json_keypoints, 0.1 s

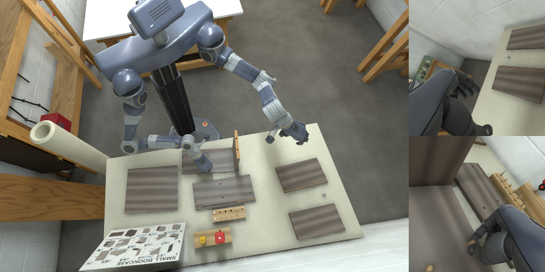R 433 -83 821, 1 4 -100, 100 9 2, 0, tips 15 36 125, 16 56 126, 7 44 68, -10 42 60, -21 40 54. L 614 268 1118, -9 16 -98, -87 -49 0, 62, tips 15 -8 124, 21 -85 126, 4 -85 125, -12 -86 121, -27 -88 109. Base. Camera 745 -202 2031, -37 16 -91, 55 83 -8
{"right": {"points": [431.4, -87.3, 941.3, 422.8, -83.5, 821.2, 442.8, -81.8, 821.5], "thumb": [15.0, 35.9, 124.9], "index": [16.2, 56.2, 126.4], "middle": [6.7, 44.2, 67.7], "ring": [-10.0, 41.6, 59.8], "little": [-21.3, 40.4, 54.3]}, "left": {"points": [624.7, 248.9, 1235.7, 578.1, 247.7, 1117.7, 649.9, 287.8, 1117.6], "thumb": [15.0, -8.0, 124.2], "index": [21.1, -85.1, 125.7], "middle": [3.8, -85.4, 125.0], "ring": [-12.3, -86.2, 121.2], "little": [-27.3, -87.9, 109.4]}, "base": [0.0, 0.0, 0.000]}

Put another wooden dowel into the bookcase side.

{"right": {"points": [431.4, -87.2, 940.8, 421.0, -83.5, 820.7, 444.4, -81.5, 821.1], "thumb": [15.0, 31.9, 124.9], "index": [16.2, 59.2, 126.4], "middle": [6.8, 44.2, 66.4], "ring": [-10.1, 41.5, 59.7], "little": [-21.7, 40.2, 53.7]}, "left": {"points": [624.6, 248.9, 1236.0, 578.0, 247.6, 1118.0, 649.9, 287.8, 1117.9], "thumb": [15.1, -7.4, 124.7], "index": [21.2, -85.0, 125.7], "middle": [3.5, -86.0, 125.2], "little": [-27.9, -87.6, 108.7]}}
